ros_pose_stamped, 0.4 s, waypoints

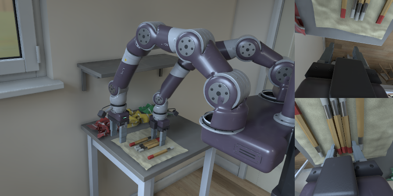R 458 51 795, 0 0 -100, 100 -4 0, 50. L 496 259 870, -1 0 -100, -100 5 1, 62. Base. Camera -284 803 1407, 70 -63 -35, -66 -75 5
right_pose: {position: {x: 0.4580, y: 0.0512, z: 0.7954}, orientation: {x: -0.722, y: -0.692, z: 0.001, w: 0.000}}
right_gripper: {position: 0.0504}
left_pose: {position: {x: 0.4959, y: 0.2587, z: 0.8704}, orientation: {x: 0.691, y: -0.723, z: -0.002, w: 0.002}}
left_gripper: {position: 0.0619}
base: {forward: 0.0000, left: 0.0000, turn_left: 0.000}

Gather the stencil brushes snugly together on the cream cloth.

right_pose: {position: {x: 0.4503, y: 0.0517, z: 0.7966}, orientation: {x: -0.722, y: -0.692, z: 0.002, w: 0.000}}
right_gripper: {position: 0.0476}
left_pose: {position: {x: 0.5086, y: 0.2219, z: 0.8580}, orientation: {x: 0.691, y: -0.723, z: -0.002, w: 0.003}}
left_gripper: {position: 0.0497}
base: {forward: -0.0001, left: -0.0001, turn_left: 0.000}
